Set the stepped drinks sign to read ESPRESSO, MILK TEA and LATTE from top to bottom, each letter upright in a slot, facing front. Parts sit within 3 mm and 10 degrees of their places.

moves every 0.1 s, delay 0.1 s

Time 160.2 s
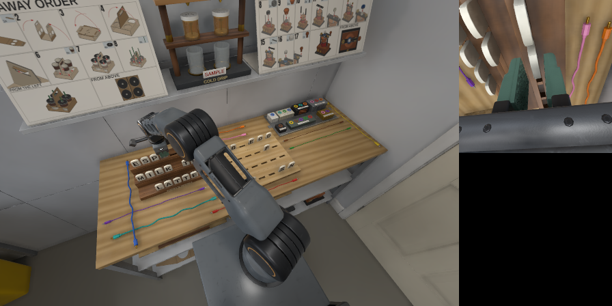C552 R426668381495599512461487591021e480577322

R542495517
R547500518499500499500
R550503519497500498500
R550505519497500499500
R550505519497500499500
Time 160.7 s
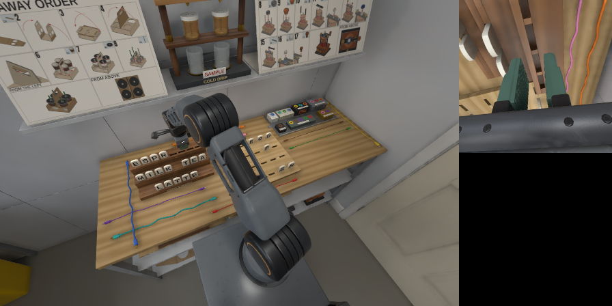C552 R452666391495599513461486591021e494569327

R550506519497500498500
R550508519497500498500
R549509519496500498500
R549509518495500497500
R549510518494500497500
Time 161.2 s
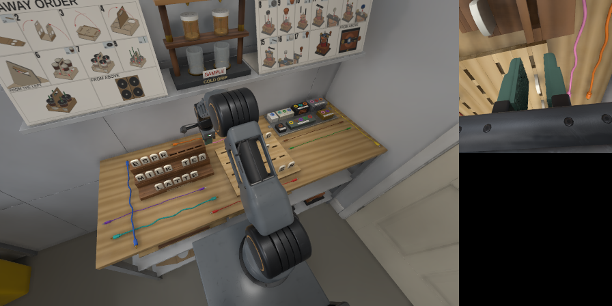C552 R476670400497600507461493592021e504571333

R548512519
R548513519
R548514518500500499500
R548515518
R548515518
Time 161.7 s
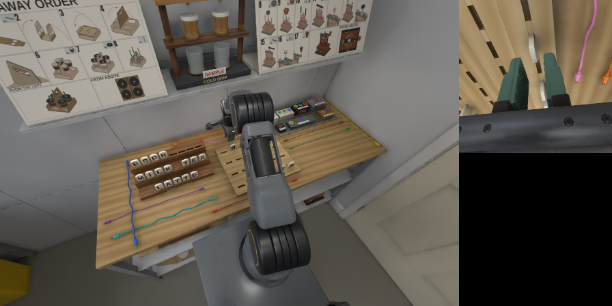C552 R503677410499600501461499592021e516578341

R547515517500500500500
R542514516
R536513514
R526509510500500499500
R515505505
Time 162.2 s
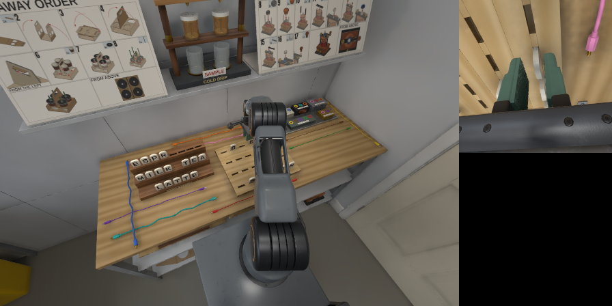C552 R527685419499600500461499592021e528590347

R506502502
hold
R500500501
hold
R500500500
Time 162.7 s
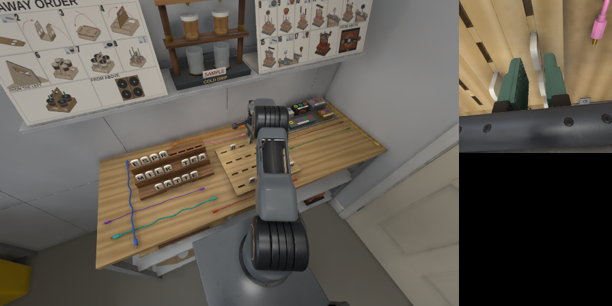C552 R531686421500600500460500592021e529592348

R500502500
R500511500
R500520500
R500522501
R500517500
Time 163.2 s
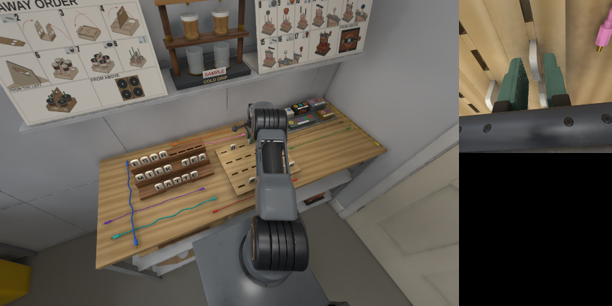C552 R531692421500600500460500592021e529596349

R500509500
R500503500
hold
hold
R500500500500500500479
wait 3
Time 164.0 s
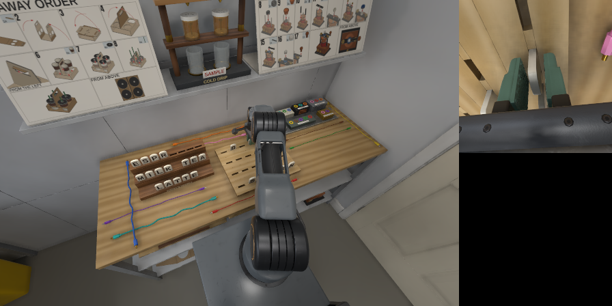C552 R532696421500600500460500592021e530599350

hold
hold
hold
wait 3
R500496500
R500491500
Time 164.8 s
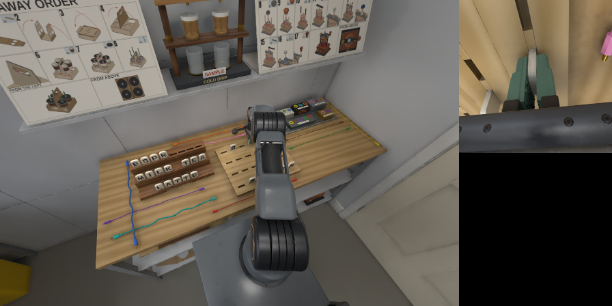C552 R532696421500600500460500592007e530599350

R499484499
R496478498
R489474496
R480473492
R469476487
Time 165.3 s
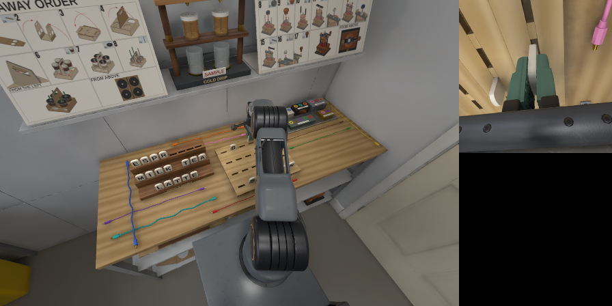C552 R529686420500600501460500592007e528591348

R461480484500500501500
R457483483501500501500
R456484482
R455485481
R454486481501500501500
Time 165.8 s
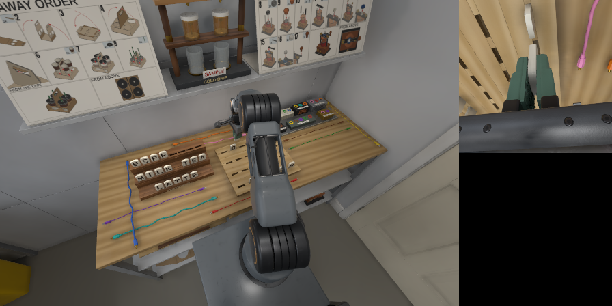C552 R508675411500600502461498592007e518578341

R455487481502500501500
R454488481502500501500
R454490481502500502500
R454491480503500502500
R454493480
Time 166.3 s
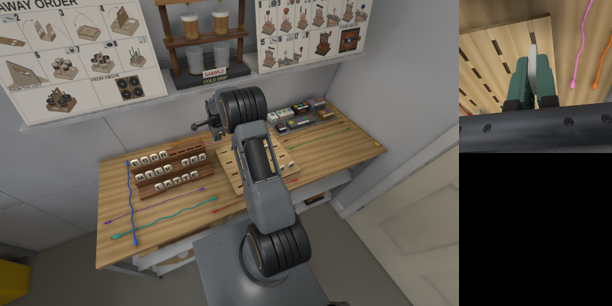C552 R480668399498600506461494592007e504568331

R453496481
R452499481501500501500
R453500480
R453500480
R454501481
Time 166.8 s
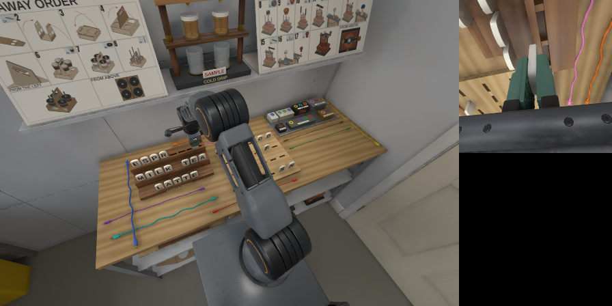C552 R457666390497600508461491592007e495568326

R458502483
R464502486
R475501490499500500500
R485501494498500499500
R493500497
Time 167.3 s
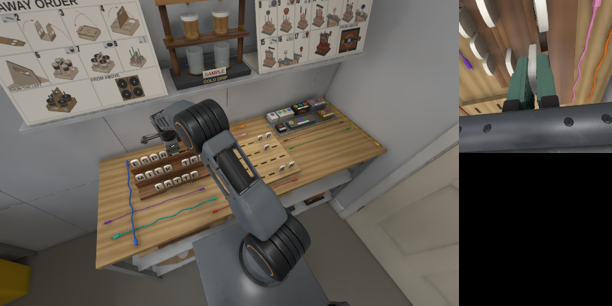C552 R436667381497600508461492592007e485573323

hold
hold
hold
R499503505499500500500
R497505508498500500500
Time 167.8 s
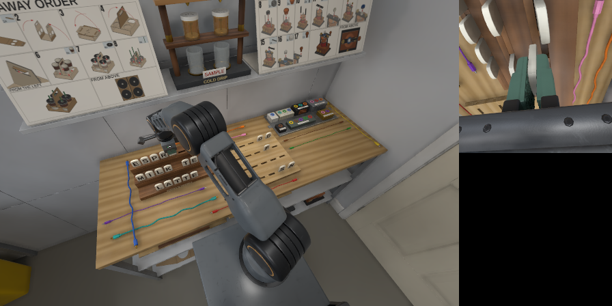C552 R434667381498600506461493592007e483574323

R497506508
R498505506499500499500
R500507503
R500509501
R500509501
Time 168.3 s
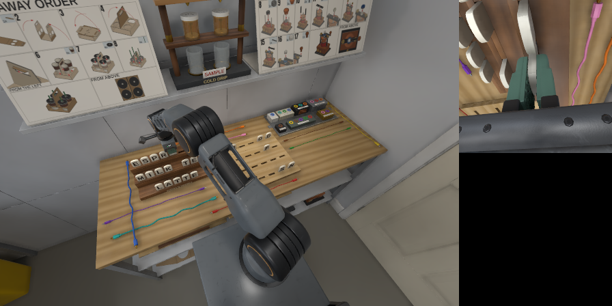C552 R433671384499600504461496592007e482579326

R500509500499500500500
R500506500
hold
hold
R500501500500500500514
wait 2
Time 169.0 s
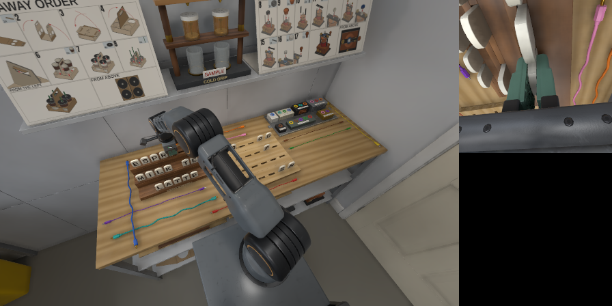C552 R433674384499600503461497592007e481582327

hold
hold
hold
hold
hold
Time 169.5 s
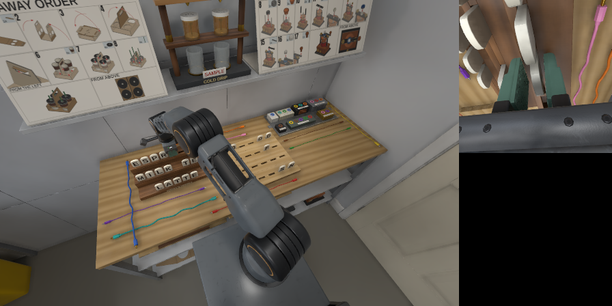C552 R433674384499600503461497592021e481582327

hold
hold
hold
R500496500504500501500
R500491500507500503500
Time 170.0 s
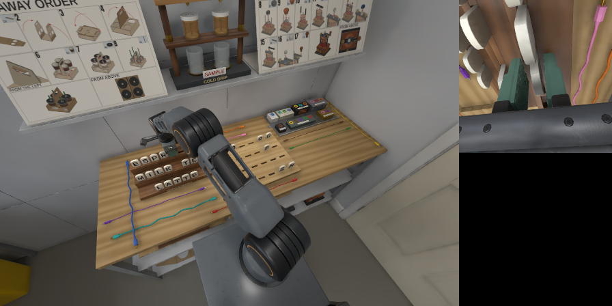C552 R433674384499600503461497592021e481582327

R501482499508500504500
R503476499508500504500
R511476498506500502500
R520480495
R533488492498500499500
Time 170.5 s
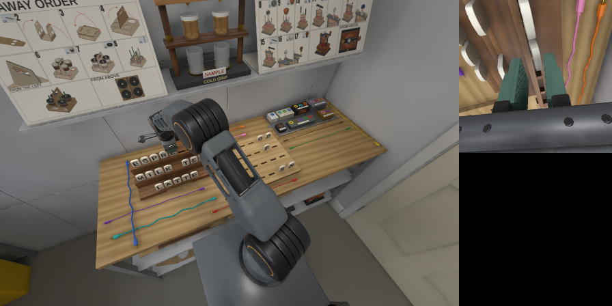C552 R436663383493598517461482590021e487567320

R543497489495500498500
R549504487492500497500
R552508486491500496500
R553510486493500497500
R553511486495500498500
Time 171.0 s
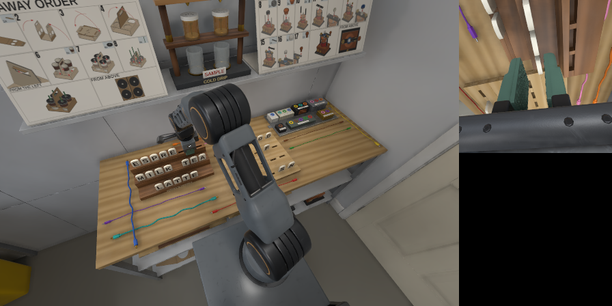C552 R461664376497600506461494592021e499559319

R552512486497500498500
R551513486
R552515486499500499500
R552516486
R551517487
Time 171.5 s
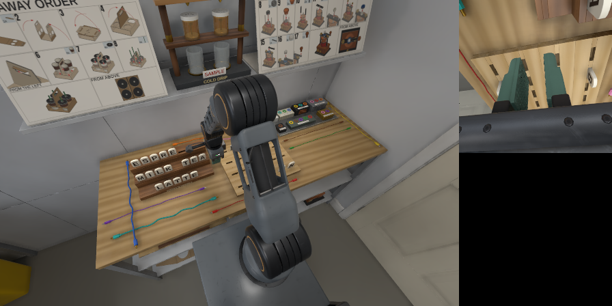C552 R487670369499600502461498592021e508555319

R550518487499500499500
R550520487
R549521487
R545519488
R538516490
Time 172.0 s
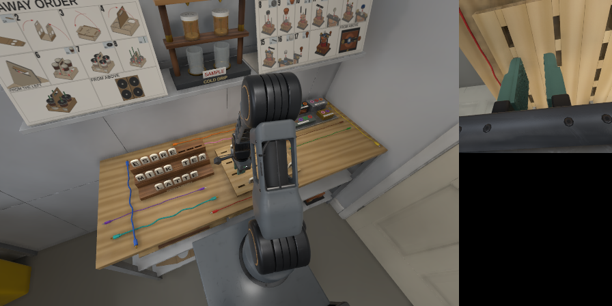C552 R517681361499600500461499592021e523556324

R526511493
R516507496
R507504498
hold
hold
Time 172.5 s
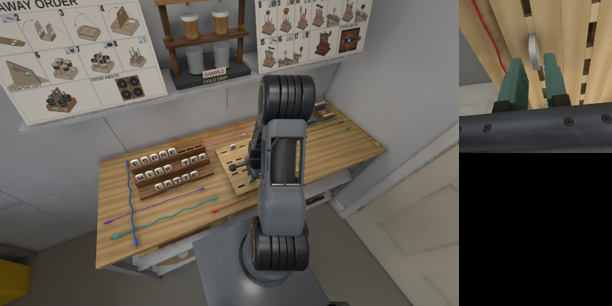C552 R528686358500600501461499592021e528558326

hold
R500511500
R501521500
R501522500
R500517500
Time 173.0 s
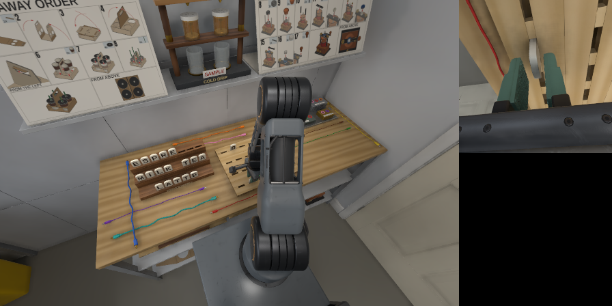C552 R528692358500600500461500592021e528563331

R500509500
hold
R500500500
hold
R500500500499500500479
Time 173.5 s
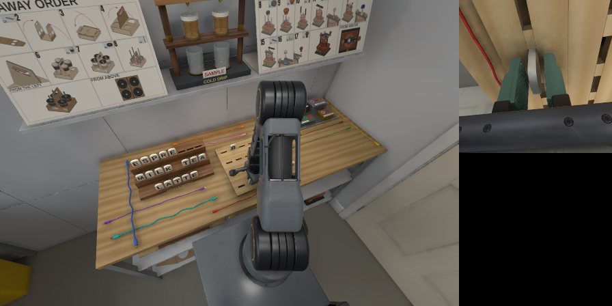C552 R528695358500600501461499592021e528565333

hold
hold
hold
hold
hold
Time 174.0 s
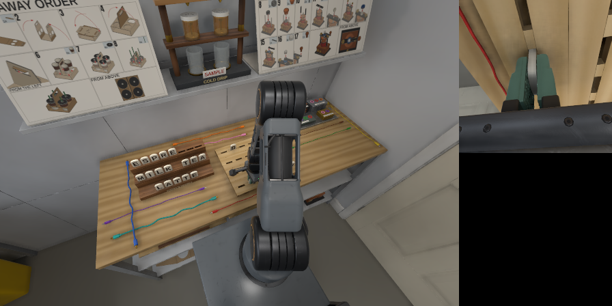C552 R528695358500600500461500592008e528565333

hold
hold
R500496500
R499491500
R498483500
R496477501
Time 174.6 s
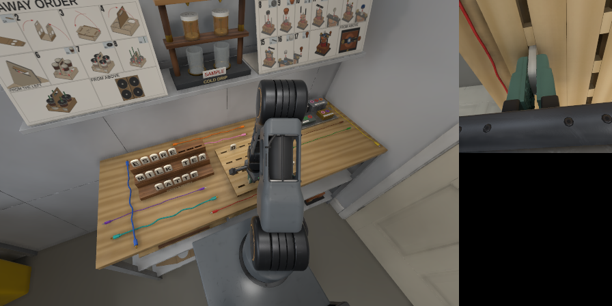C552 R528693358500600500461500592007e528563331

R487473504501500500500
R477473507
R466476510
R457480514500500501500
R452483516501500501500
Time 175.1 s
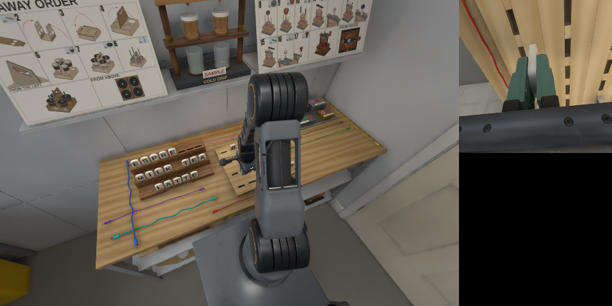C552 R516679362500600501461499592007e522555322

R451484516
R450485516501500501500
R450487516501500501500
R450489515501500501500
R449490516501500501500
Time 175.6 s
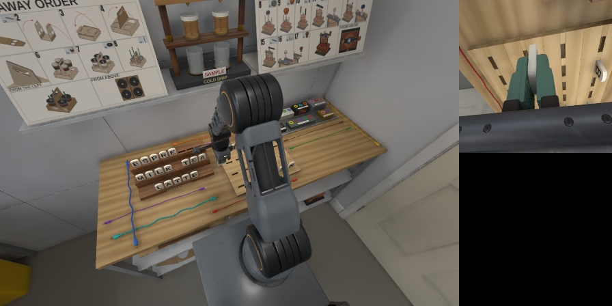C552 R488671370500600503461497592007e510555319

R449492516501500501500
R449494516502500501500
R449496516
R449497516501500501500
R454499515501500502500
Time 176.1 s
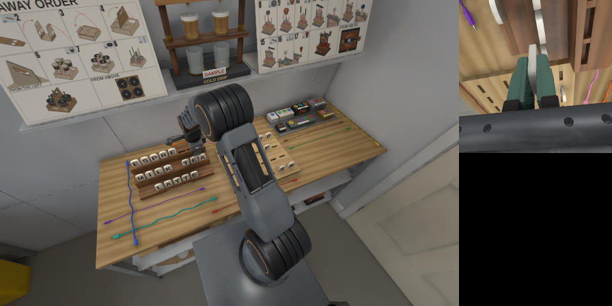C552 R460667379499600505461495592007e497562322

R461500513
R473500509501500501500
R483500505
R493500502
R498500501
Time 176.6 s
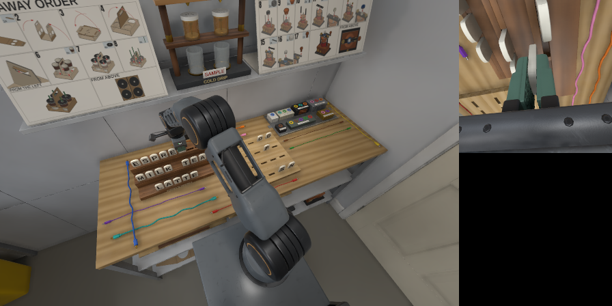C552 R444667384497600506461493592007e489571325

hold
hold
R499502504
R498505508
R497506508
R498505506499500499500
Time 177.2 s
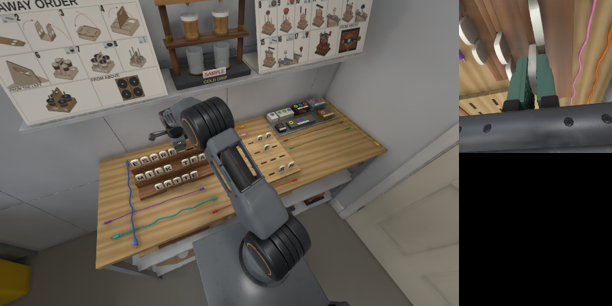C552 R443668386497600506461493592007e488573326

R499507503498500499500
R499510501
R500510500499500500500
R500509500
R500505501
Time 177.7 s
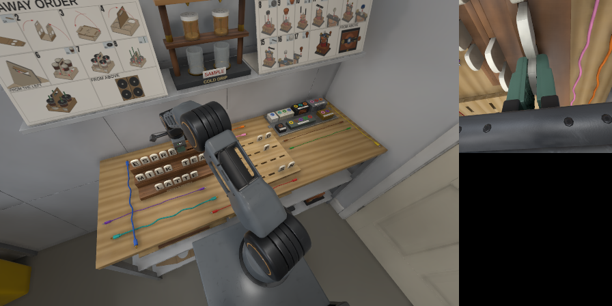C552 R443672388498600504461496592007e486578328

hold
hold
R500501500499500499514
hold
R500501500500500500500
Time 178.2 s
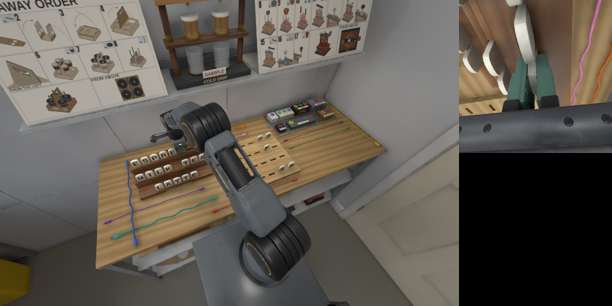C552 R443674388499600503461497592007e486579329

hold
hold
hold
hold
hold
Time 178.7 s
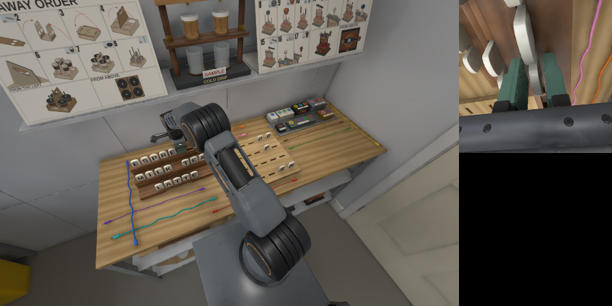C552 R443674388499600503461497592021e486579329

hold
hold
hold
hold
R500496500503500501500
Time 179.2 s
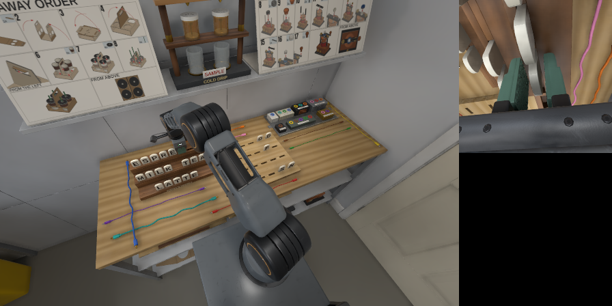C552 R443674388499600503461497592021e486579329

R500490500507500503500
R501483499509500504500
R505478499508500504500
R513477499506500502500
R524481498
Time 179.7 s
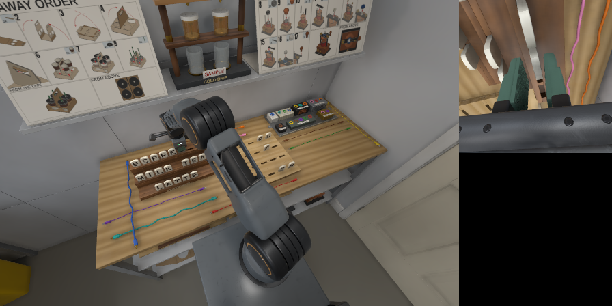C552 R444666388493599516462483591021e490568323

R537489497498500499500
R547497496494500498500
R552502495492500497500
R554504494492500496500
R554505494493500497500
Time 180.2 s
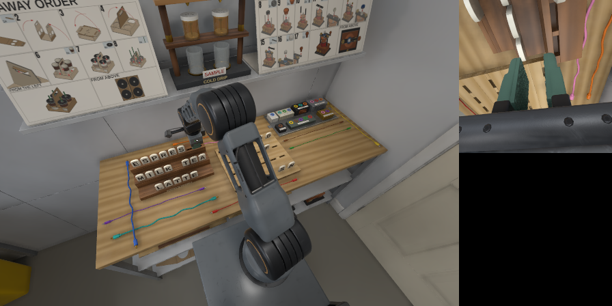C552 R465662386496599510461489592021e500561322

R555507494495500498500
R555508494497500498500
R554508494
R553509495
R554510495
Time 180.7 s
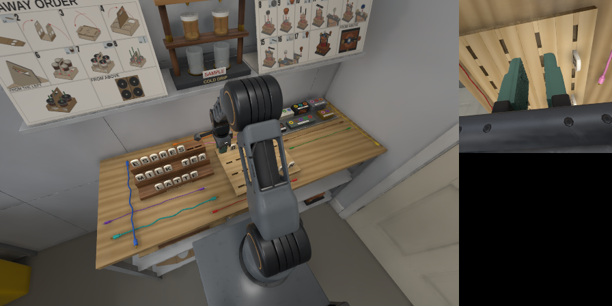C552 R495666382499600502461498592021e513557323

R554511494
R554512494499500499500
R553514495
R553515495
R552515494
